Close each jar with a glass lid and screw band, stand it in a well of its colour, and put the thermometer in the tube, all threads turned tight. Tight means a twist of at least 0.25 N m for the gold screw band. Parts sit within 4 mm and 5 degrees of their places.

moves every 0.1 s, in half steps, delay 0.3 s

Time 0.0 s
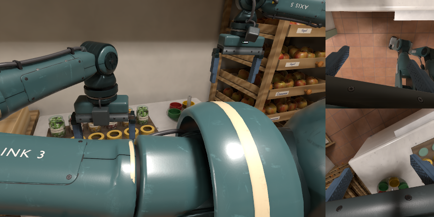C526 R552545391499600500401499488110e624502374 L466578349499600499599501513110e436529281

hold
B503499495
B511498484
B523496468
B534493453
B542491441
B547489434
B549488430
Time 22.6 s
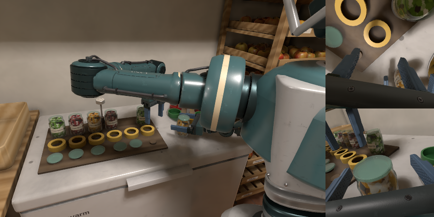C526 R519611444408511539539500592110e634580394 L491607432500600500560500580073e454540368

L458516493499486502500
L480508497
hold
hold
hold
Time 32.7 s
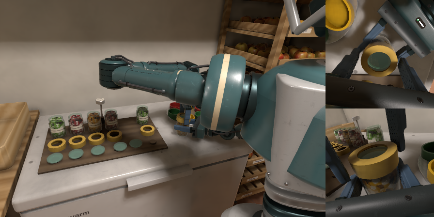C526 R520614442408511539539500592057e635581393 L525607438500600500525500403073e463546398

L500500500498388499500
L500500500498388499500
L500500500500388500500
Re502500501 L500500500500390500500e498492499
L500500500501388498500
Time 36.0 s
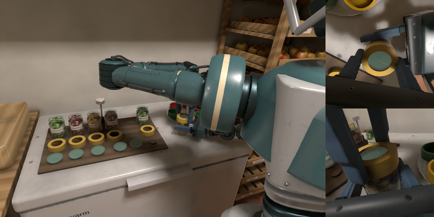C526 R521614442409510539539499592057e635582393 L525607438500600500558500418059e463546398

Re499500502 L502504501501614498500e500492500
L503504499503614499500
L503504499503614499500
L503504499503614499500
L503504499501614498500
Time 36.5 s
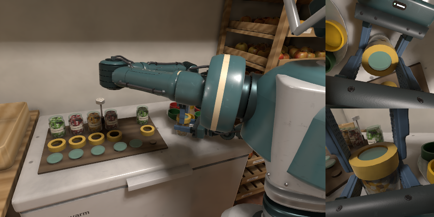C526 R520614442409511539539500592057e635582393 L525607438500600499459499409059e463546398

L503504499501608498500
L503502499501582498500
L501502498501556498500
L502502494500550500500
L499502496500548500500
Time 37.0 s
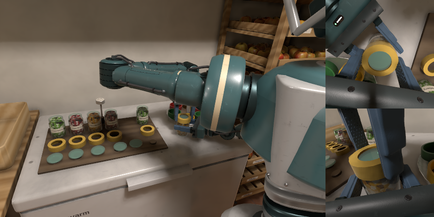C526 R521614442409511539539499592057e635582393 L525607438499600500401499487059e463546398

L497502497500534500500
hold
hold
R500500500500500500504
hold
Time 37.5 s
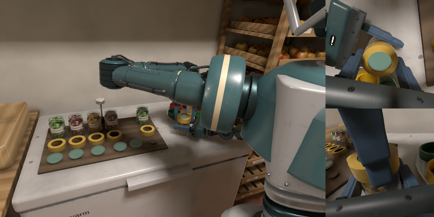C526 R520614443410511542542500591056e635585391 L526607439500600501402500520059e463546398

L499502496
hold
R503500499500496500512
hold
hold
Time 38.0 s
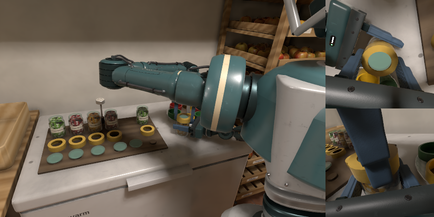C526 R520614443411510544544500590056e634588389 L525607439500600501403500523059e463546398

hold
R499500497500498500540
L498486499
L498466499
L501434503
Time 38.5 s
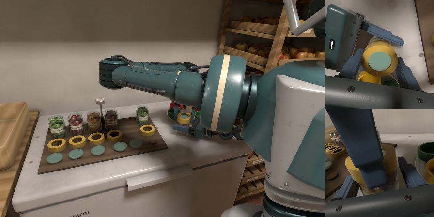C526 R520614443410510542543500590068e635585391 L525607438500600500403500526059e463546398

L503408510500496500500
L506402530500490500500
L512412555500482500500
L521432579500472500500
L523450595502466501500
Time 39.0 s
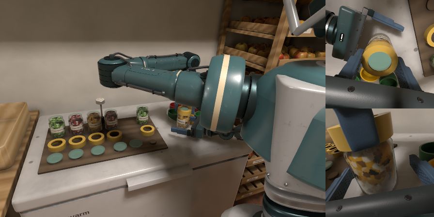C526 R520614443410510542542500591108e635585391 L525595439500600500403500525059e463544398

L525466602502464501500e556488564
L526478607502464501500
L527486609502464501500
L527490609502462501500
L525494609503462499500
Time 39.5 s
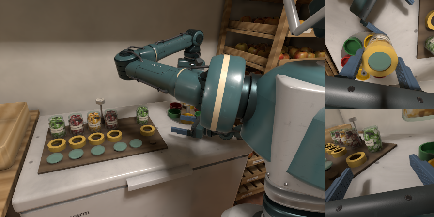C526 R520614443410510542542500591108e634585391 L530578460500600499400500499059e474542414

L525500609503462499500
L526518607502464501500e591490543
L524538600502466501500e599496544
L516560574502476501500e575516527
L510580544502486501500e546528514
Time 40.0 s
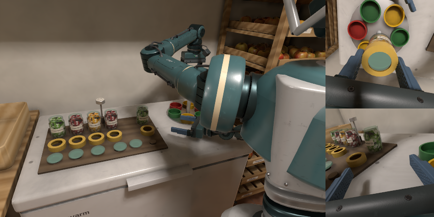C526 R520614443410510542542500591108e634585391 L537576489501600499406500465059e495540430

L503574522502492501500e521528506
L499552508
L499526502
hold
hold
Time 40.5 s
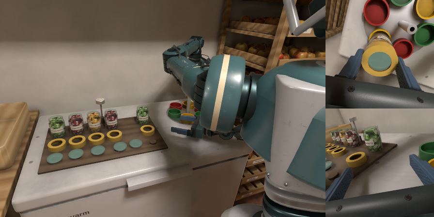C526 R520614443410510542542500591108e634585391 L540592505500600499415500447059e512544437

L496512499
L494524498
L494532498
L498530499
L500526500
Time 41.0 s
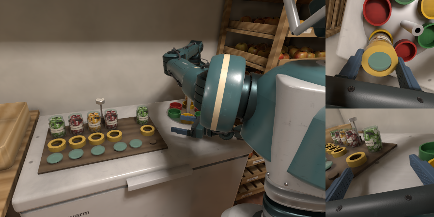C526 R520614443410510542542500591108e634585391 L540597506500600500415500447059e512546436

L500520500
L500514500
L500508500
L500502500
L500502500500500500513
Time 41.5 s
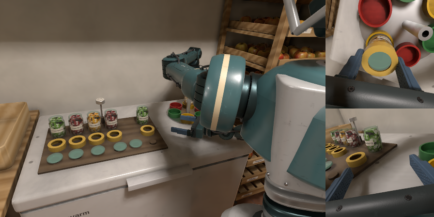C526 R520614443410510542542500591108e634585391 L540605505500600500415500447059e511550436

hold
hold
hold
L500496500
L500480500
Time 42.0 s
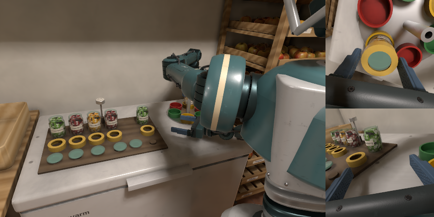C526 R520614443410510542542500591108e634585391 L540606506500600500415500447072e512550436

L497464497
L483450488500496500500
L464448476500492500497
L438460461500486500500
L419478448500480500500e404492459
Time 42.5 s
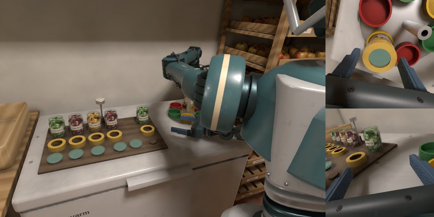C526 R520614443410510542542500591108e634585391 L539602505500600500415500447072e511549436

L408488442498478499500e403492451
L409492440498478499500
L407492439498478499500
L407492439500478500500
L407492439500478500500
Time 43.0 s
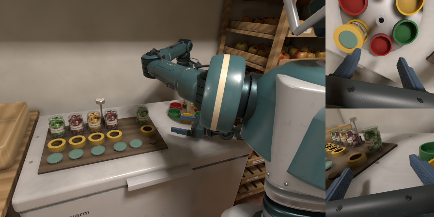C526 R520614443410510542542500591108e634585391 L523593494500600501423500436069e490546427

L409492440498478499500
L408492442498480499500
R500500500 L408492442497480501500
L409492440497478501500
L409492440500478500500
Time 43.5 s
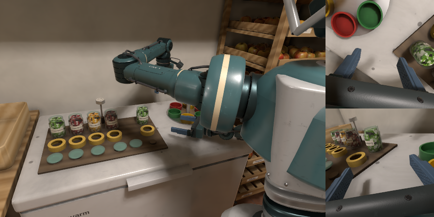C526 R520614443410510542542500591108e634585391 L498591477500600501438501421069e470545409

L408490442500478500500
L408490442500478500500
L408492442500480500500
L409494440500480500500e480498436
L410498442500478500500
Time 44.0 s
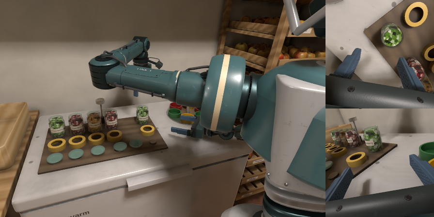C526 R520614443410510542542500591108e634585391 L474588461500600500455500411069e459542388

L417506447498480499500
L438528461497486501500
L462546476499492502500
L484548490500496500500
L497538497500498500500
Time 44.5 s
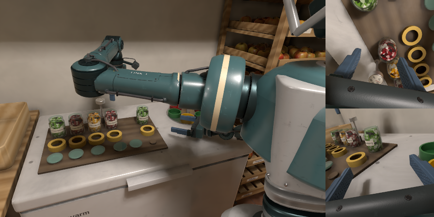C526 R520614443410510542542500591108e635585391 L450588445501600500473500404069e454541371

L500522500
hold
hold
hold
L501518498
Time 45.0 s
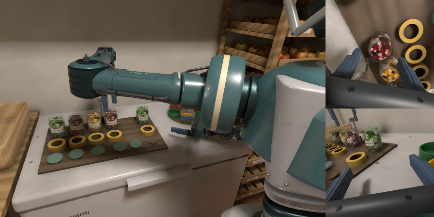C526 R520614443410510542542500591108e635585391 L445598442500600500477500403069e454540368

L501534496
L501542496
L501542498
L500536500
L500530500e499508502
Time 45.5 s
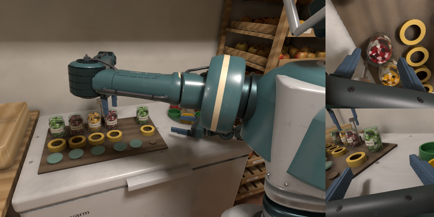C526 R520614443410510542542500591108e635585391 L445602441500600500477500403069e454540368

L500522500
L499514502
L500506500
hold
L500500500500500500460
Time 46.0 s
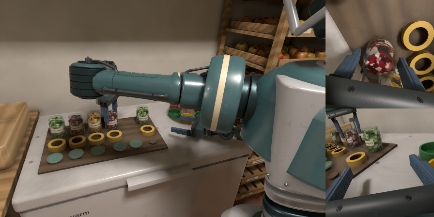C526 R520614443410510542542500591108e635585391 L445611441500600500478500403069e454541368

L500500500500500500460
L500500500500500500460
L501500498500500500490
L501498498500500500490
L500484500500500500490
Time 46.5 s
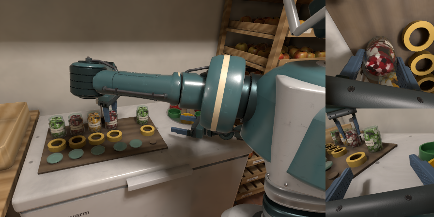C526 R520614443410510542542500591108e635585391 L445611441500600500477500403057e454541369

L500462500
L506434500
L515414499500498500500
L541416498500492500500
L567430496500486500500
